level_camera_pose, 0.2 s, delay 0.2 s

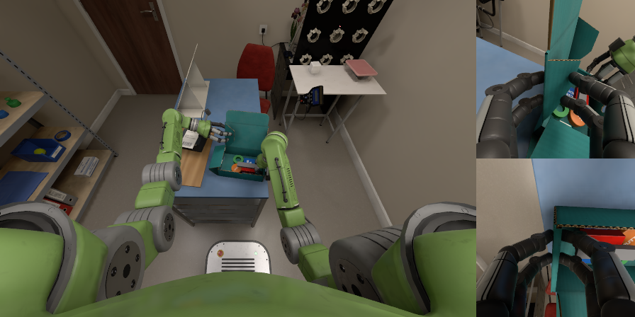R 126 676 372, 1 98 17, -100 0 7, 2, tips 19 -7 145, 18 11 146, -18 9 145, -18 -10 146. L -49 592 518, 92 39 0, 15 -37 -92, 27, tips 18 24 145, 18 -19 144, -18 -23 144, -18 15 143. Base. Head 0 57. Camera 1578, 0 84 54, 100 0 0
R532669343501598517400500507002t500500500i500500500m500500500r500500500 L488648380592539500515463408027t500500500i500500500m500500500r500500500 B500500500 E500500

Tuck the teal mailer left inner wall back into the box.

R531670343501599517400500506000t500531479i500457468m500460470r500541470 L484648379592539500515463408052t500515502i500490502m500493502r500515504
